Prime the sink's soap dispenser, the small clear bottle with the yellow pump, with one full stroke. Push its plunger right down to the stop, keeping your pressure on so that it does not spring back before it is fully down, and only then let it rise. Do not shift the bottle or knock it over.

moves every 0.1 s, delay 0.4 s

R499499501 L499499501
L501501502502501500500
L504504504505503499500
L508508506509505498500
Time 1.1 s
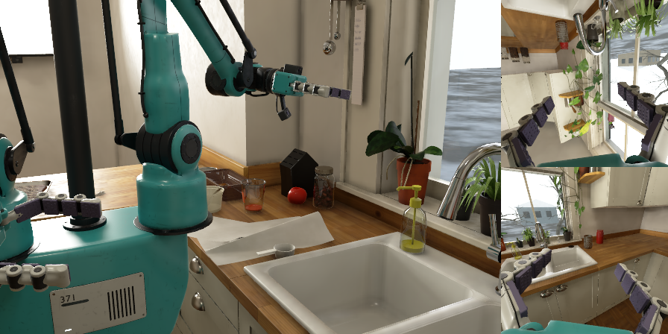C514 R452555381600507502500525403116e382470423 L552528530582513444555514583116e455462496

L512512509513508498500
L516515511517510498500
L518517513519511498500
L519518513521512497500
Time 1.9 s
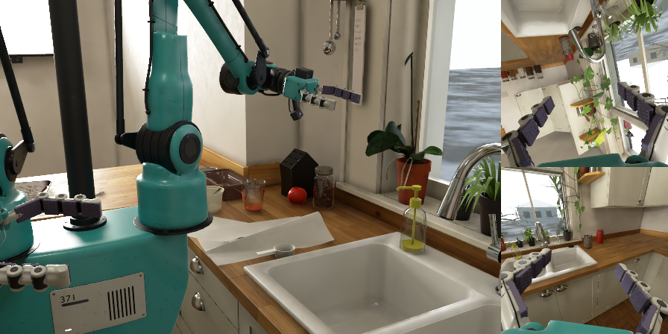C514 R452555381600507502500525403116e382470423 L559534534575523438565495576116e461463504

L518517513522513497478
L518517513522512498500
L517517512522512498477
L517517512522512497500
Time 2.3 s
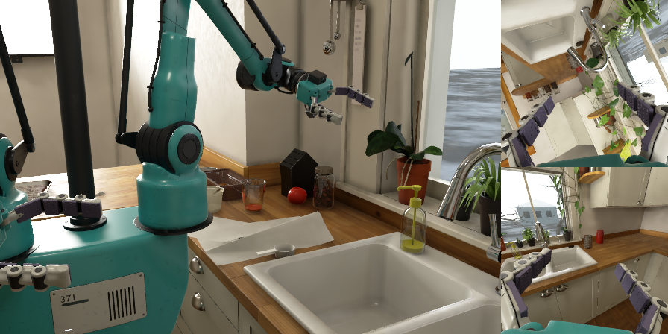C514 R452555381600507502500525403116e382470423 L566542538566538435575473561116e468464512

L516516511522512497486
L516516511522512497500
L516515511522512497487
L516515511522512497500
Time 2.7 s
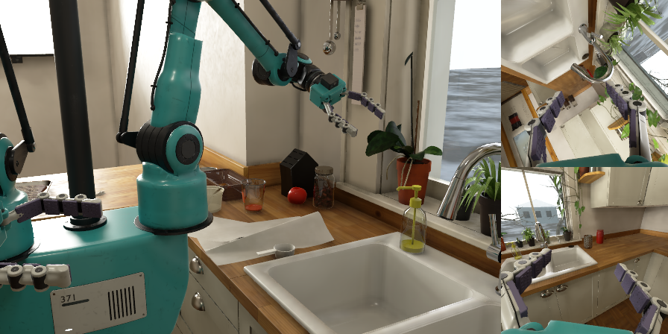C514 R452555381600507502500525403116e382470423 L572548542558552437581459541082e473465516

L516515511522513497487
L516514511522512497500
L515514511522512497486
L515514511522512497500
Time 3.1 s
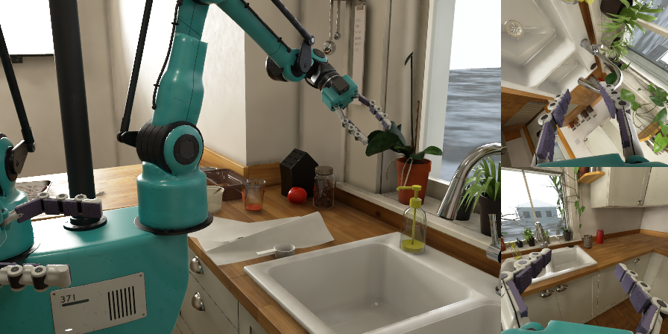C514 R452555381600507502500525403116e382470423 L578553545552564444584449518058e477467517

L515513510522513497487
L515513510522513497500
L515513510522512496478
L514513510522512496500
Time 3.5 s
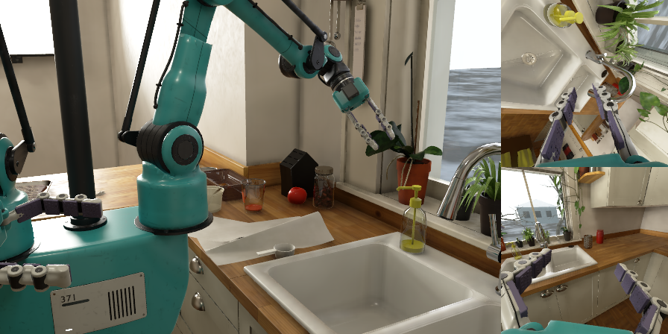C514 R452555381600507502500525403116e382470423 L583559548547575454583444493032e480468518

L514512510522512496500
L514512510522512497500
L514511509522512497500
L513511509522512497500
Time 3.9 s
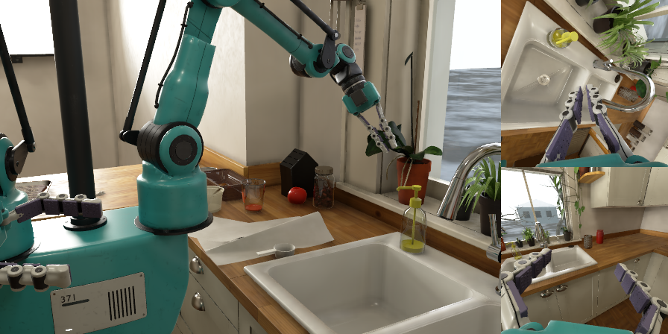C514 R452555381600507502500525403116e382470423 L588563551544583465579446471000e482468517

L513511509522513497500
L513510509522513497500
L513510509522513497500
L513509508522512497500
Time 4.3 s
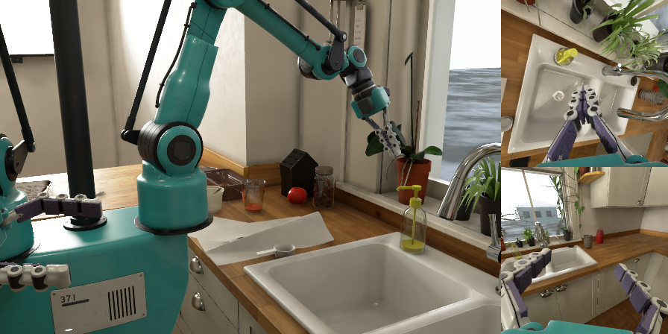C514 R452555381600508502500525403116e382470423 L594568554543588482571454446000e485469516

L513509508522512496500
L512509508522512496500
L512509508521512497500
L511508507520512497500
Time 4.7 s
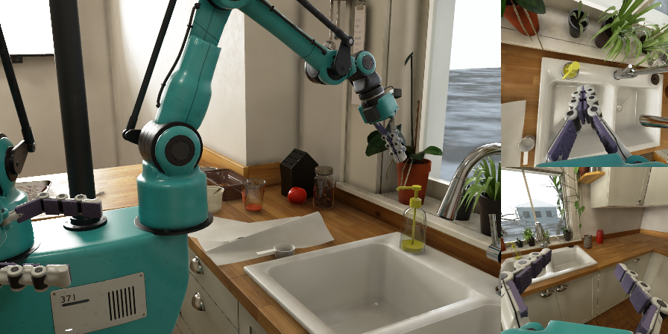C514 R452555381600507502500525403116e382470423 L598572557544590497560468427000e488469515

L510507506519511497500
L508505505516509498500
L506503504513507498500
L504501503509505499500
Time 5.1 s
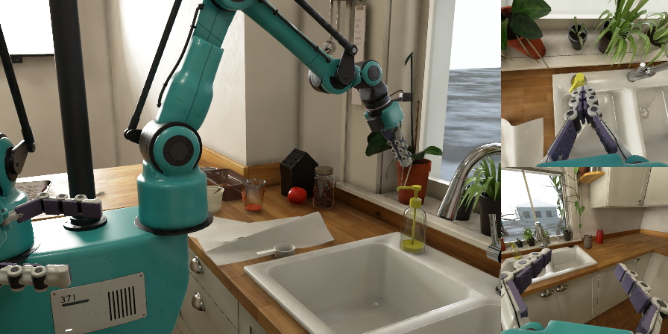C514 R452555381600507502500525403116e382470423 L602575559548587510550483415000e489470514

L501500502505503499500
hold
hold
hold
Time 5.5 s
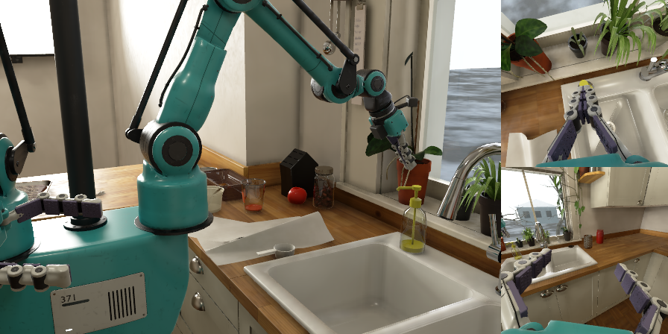C514 R452555381600508502500525403116e382470423 L606578561552583521540498408000e492471514

hold
hold
L498497500
L497497501
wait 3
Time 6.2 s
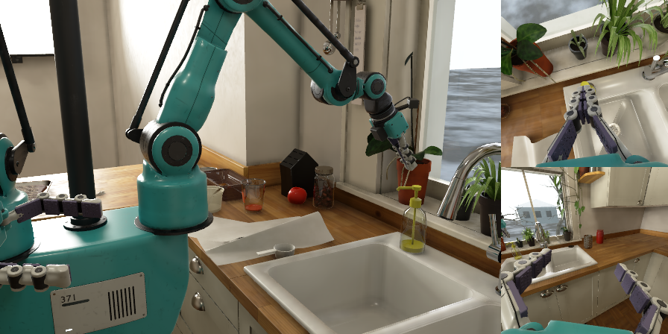C514 R452555381600507502500525403116e382470423 L606578561552583522539500408000e492471514

L504500504
L511503507
L516509509
L517516510
L513520508
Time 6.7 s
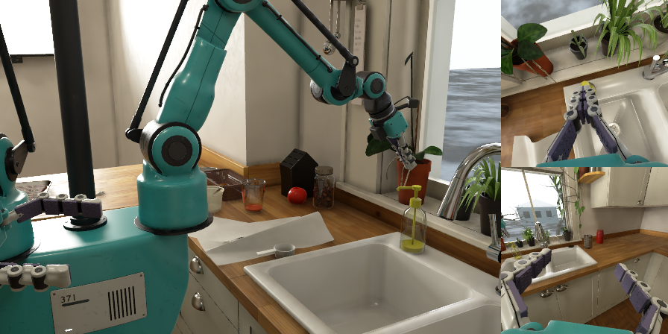C514 R452555381600507502500525403116e382470423 L606577561552583522539500408000e492471514

L508520505
L503518502
L500517501
L498515501
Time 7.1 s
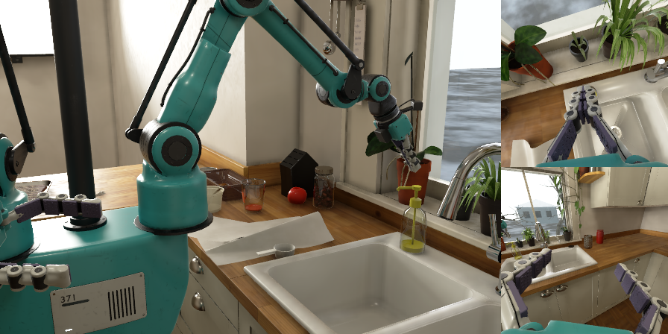C514 R452555381600507502500525403116e382470423 L610580563552583522539500408000e497474516

L498515501
L498514501
L498514500
L499513500
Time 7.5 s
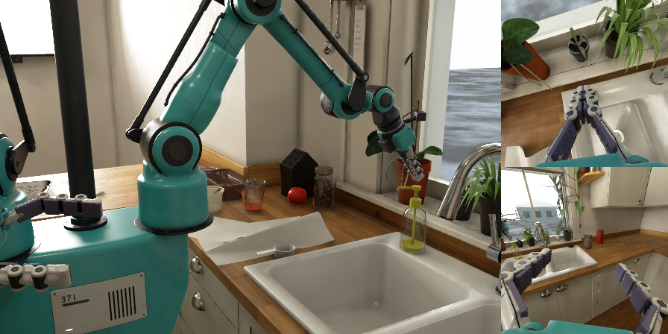C514 R452555381600507502500525403116e382470423 L612588564552582522539500408000e503478518

L499513500
hold
L499506501
hold
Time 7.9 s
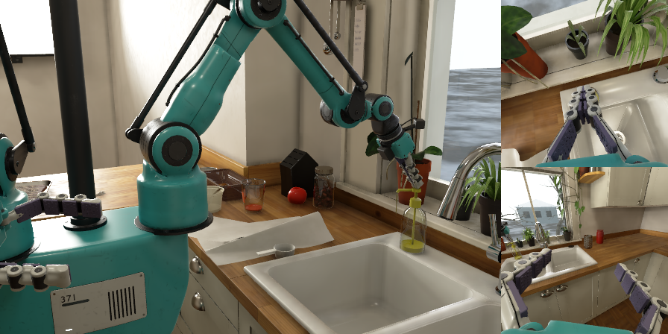C514 R452555381600507502500525403116e382470423 L612592565552582522539500408000e505479519

hold
R500498501
hold
hold
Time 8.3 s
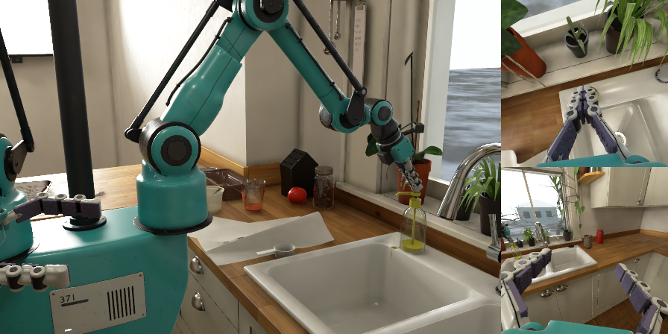C514 R452555381600507502500525403116e382470423 L612594564553582522539500408000e506480520

L500501501
L500496501
L500491501
L499486501
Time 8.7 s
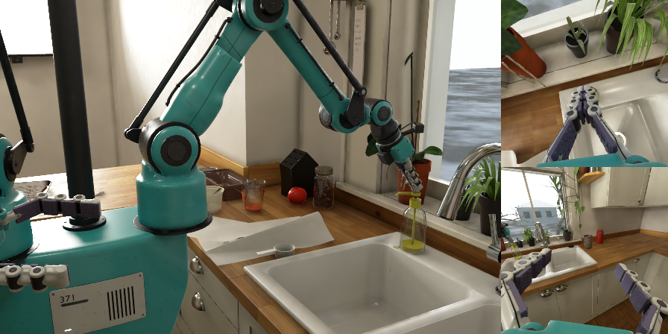C514 R452555381600507502500525403116e382470423 L612594564553582522539500408000e506480520

L498482500
L498478500
L496473499
L491468497500500500539
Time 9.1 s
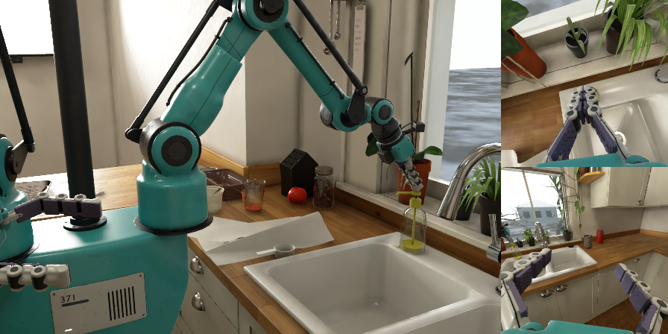C514 R452555381600507502500525403116e382470423 L612593565552582522539500408000e505480519

L479464493
L467463488500500499540
L455466483500500499540
L447471479500500499540
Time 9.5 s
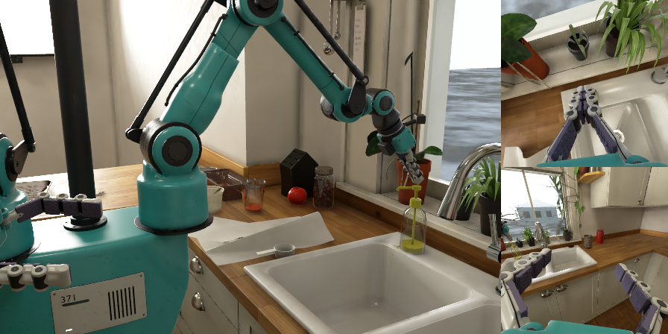C514 R452555381600507502500525403116e382470423 L612587565552583522539500408000e502477518

L445478478500500500540
L447484479500500500540
L456489483500500500538
L466492487
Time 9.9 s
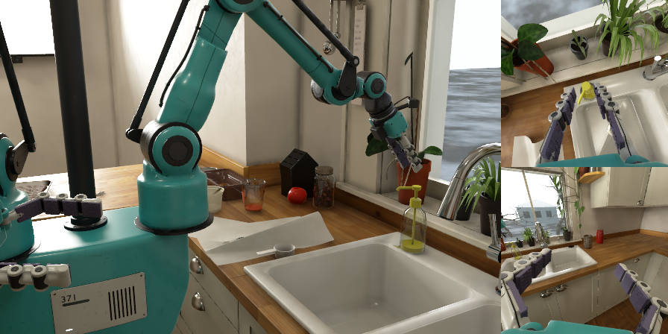C514 R452555381600507502500525403116e382470423 L602575560552582522539500408046e486468511

L478495493
hold
hold
hold
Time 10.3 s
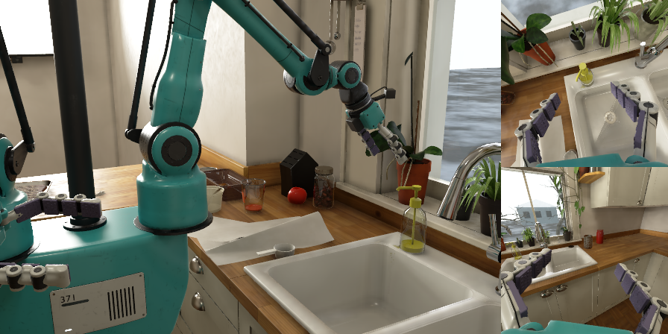C514 R452555381600507502500525403116e382470423 L586570553552582522539500408114e472464505

hold
hold
hold
hold
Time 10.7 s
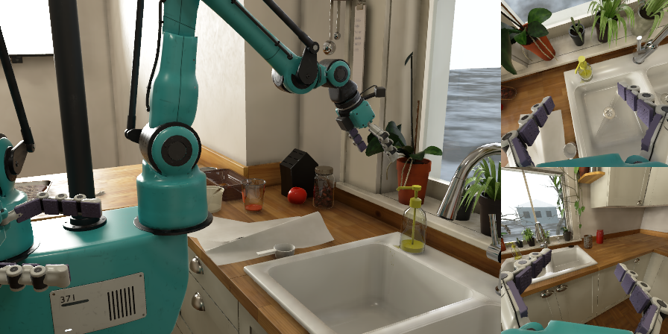C514 R452555381600507502500525403116e382470423 L582570552552582522539500408116e469463504

hold
hold
hold
hold
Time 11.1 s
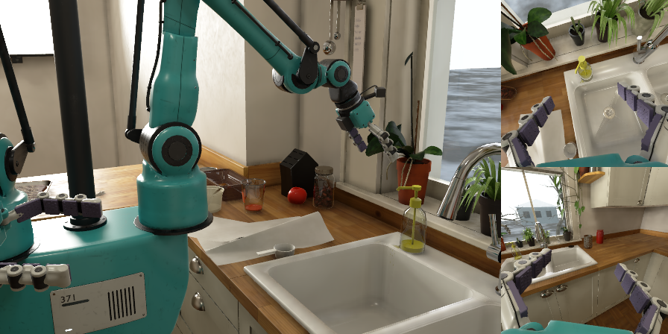C514 R452555381600507502500525403116e382470423 L582570552552582522539500408116e469463504

hold
hold
hold
hold
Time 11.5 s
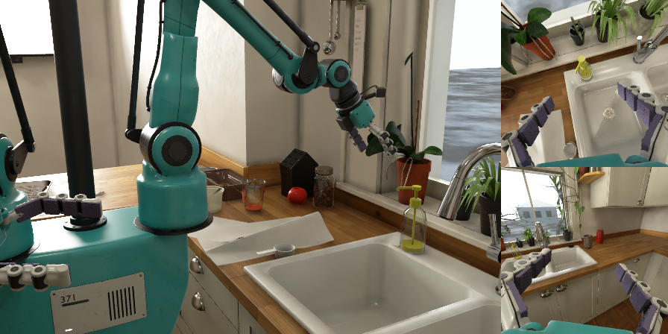C514 R452555381600507502500525403116e382470423 L582570552552582522539500408116e469463504

hold
hold
hold
hold
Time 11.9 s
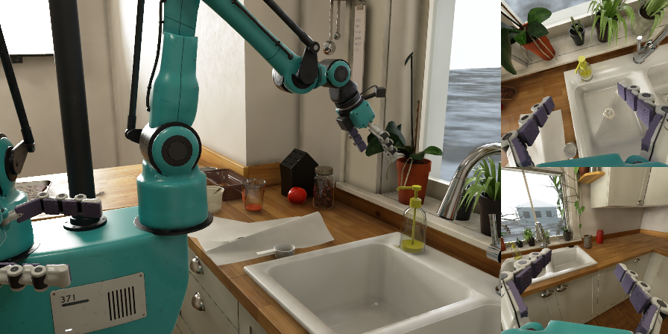C514 R452555381600507502500525403116e382470423 L582570552552582522539500408116e469463504

hold
hold
hold
hold
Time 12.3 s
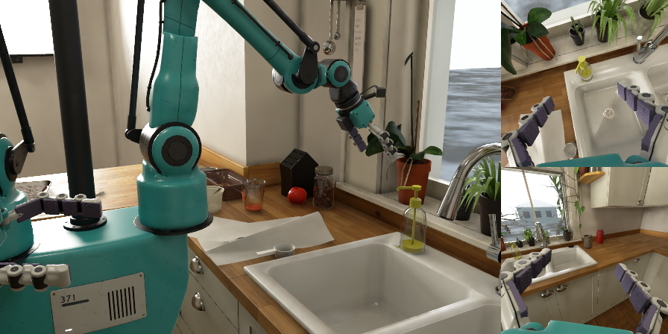C514 R452555381600507502500525403116e382470423 L582570552552582522539500408116e469463504

done
